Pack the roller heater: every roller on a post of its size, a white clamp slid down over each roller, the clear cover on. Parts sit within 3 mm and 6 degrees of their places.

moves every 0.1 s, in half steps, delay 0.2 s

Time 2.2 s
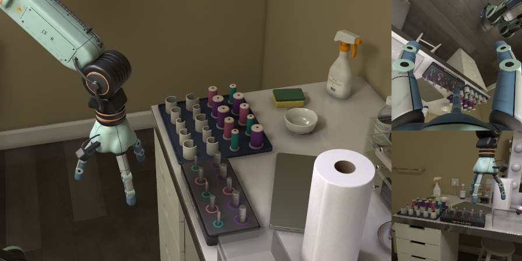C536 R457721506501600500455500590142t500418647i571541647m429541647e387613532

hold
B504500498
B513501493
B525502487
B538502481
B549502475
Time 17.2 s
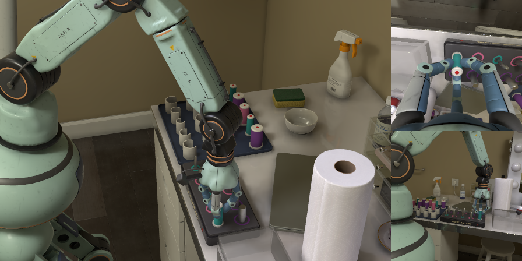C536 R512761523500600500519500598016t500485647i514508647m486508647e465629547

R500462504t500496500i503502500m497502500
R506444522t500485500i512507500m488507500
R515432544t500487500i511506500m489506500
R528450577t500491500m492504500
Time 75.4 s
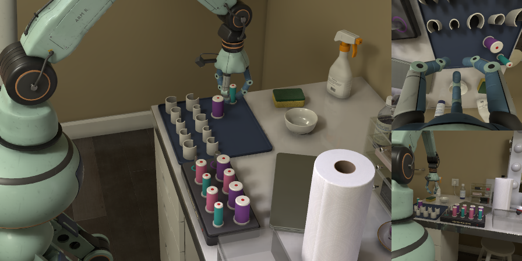C536 R524744627500600499535501594029t500477646i519511646m480511646e462629593

R515510624
R515520620
R513532614
R510544585
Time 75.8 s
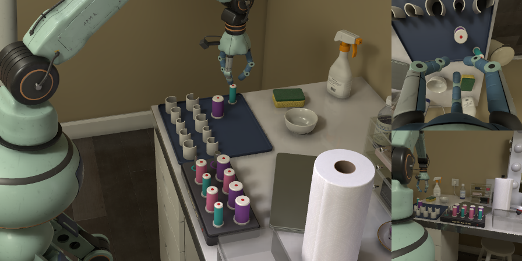C536 R527746655500600500535501594031t500476646i521512647m479512646e465640607

R507552554
R506536525
R501516506
R500504500
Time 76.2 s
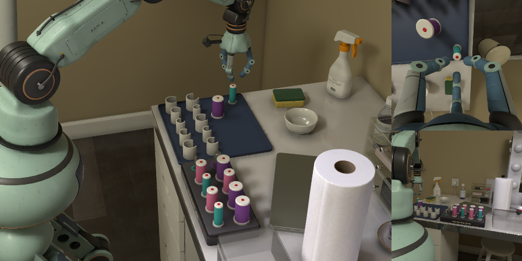C536 R528755671499600500535501594031t500476646i521512647m479512646e468656619

hold
hold
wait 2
R498516497
R497534495
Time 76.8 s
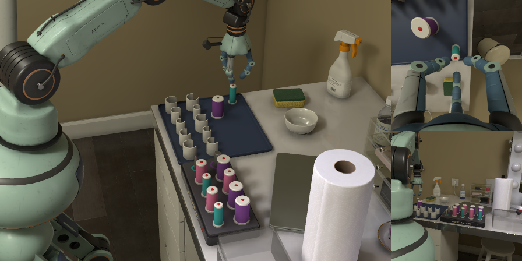C536 R529756671500600500535500594031t500476646i521512647m479512646e469658619

R497548495
R499550498499502498500t500504501i495497500m504498501
R500538500
R500520500500500500500t500504500m504498500
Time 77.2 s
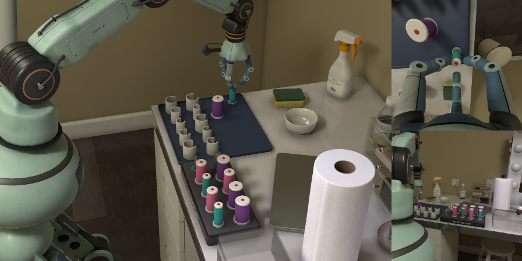C536 R528763670500600500535500594031t500476646i521512647m479512646e470660620

R500508500t500506500i495497500m506497500
Rt500506500i495497500
Rt500505500i495497500m505497500
Rt500502499i497498498m504498498
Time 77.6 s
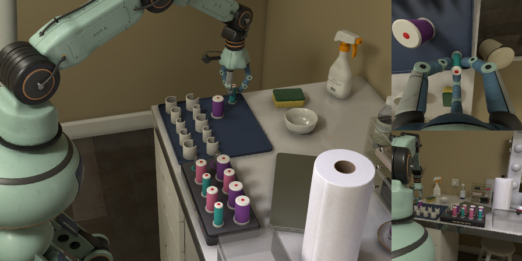C536 R528768670500600500536500593021t500481647i516509647m484509647e470664621

Rt500506497i492495495m509495495
Rt500510494i487493491m514492491
R500496500t500512494i486492492m514491492
R500482500
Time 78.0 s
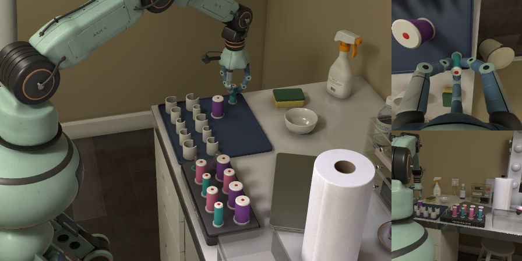C536 R528768670500600500536500593017t500483647i514508647m486508647e470664621

R499460498t500511495i486493493
R496428486
R490408469
R477420432
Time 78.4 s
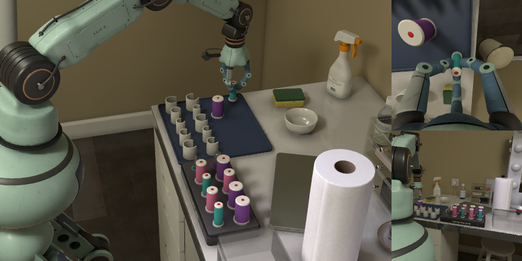C536 R528764670500600500536500593015t500484646i513507646m487508647e470661620

R468446398
R462466380
R461478374
R459488375
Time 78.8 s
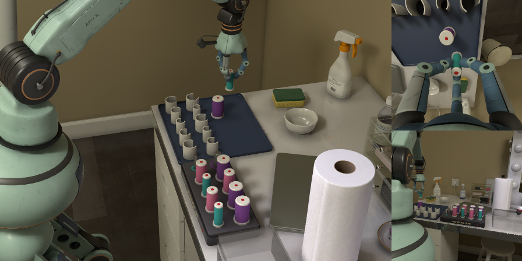C536 R524748657501600500536499593015t500484646i513507646m487508647e464641610

R459492375
R461496374
R461498374
R461498374
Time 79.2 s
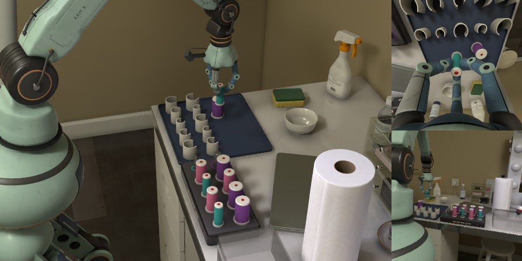C536 R515745629501600501536499593015t500484646i513507646m487508647e458625595

R460498372
R461500374
R461500378
R467504396
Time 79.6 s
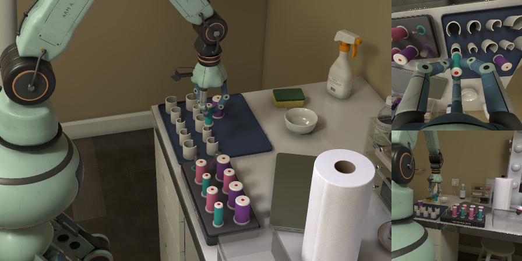C536 R507744602501600501536499593015t500484646i513507646m487508647e451617582

R474506420
R487508456
R497506483
R501504497
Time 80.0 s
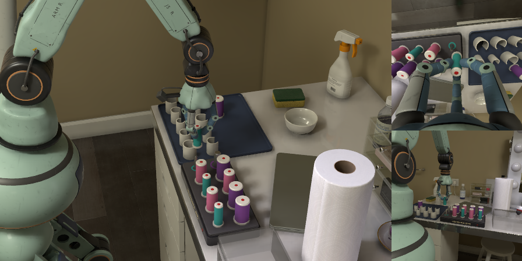C536 R500745579501600500536499593015t500484646i513507646m487508647e447613573

hold
hold
hold
hold
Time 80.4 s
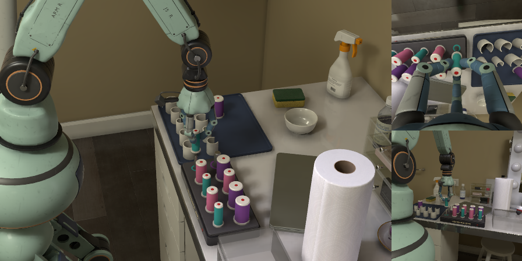C536 R499746577500600500536500593015t500484646i513507646m487508647e447613573

R500508500
R500518500
R502526499
R502532499
R500540500
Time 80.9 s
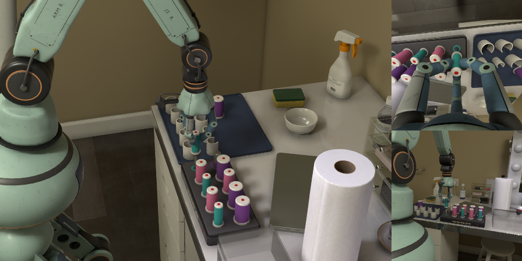C536 R499748577500600500536500593015t500484646i513507646m487508647e449614573

R498546501
R500542500
R500532500
R500518500
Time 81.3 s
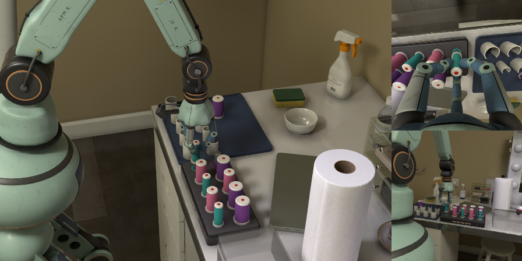C536 R499756577500600500536500593015t500484646i513507646m487508647e455618574

R500510500
hold
hold
R500500500t500508496i490495495m510493495
